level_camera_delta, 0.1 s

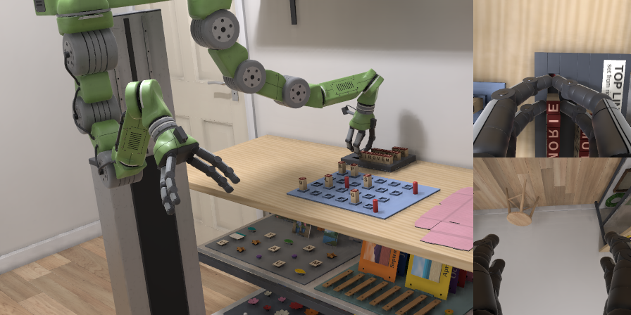R -115 435 1256, 44 71 -55, 78 0 63, 126, tips 18 -74 147, 18 74 147, -18 74 147, -18 -74 147. L 357 663 2208, -17 96 21, 74 -2 67, 0, tips 18 6 146, 18 -7 146, -18 -14 146, -18 17 146. Base. Camera 1518, -3 28 96, 99 10 0

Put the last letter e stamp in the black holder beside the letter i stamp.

R500500500500500500500 L500500500t500503500i500498500m500501499r500499499 B500500500
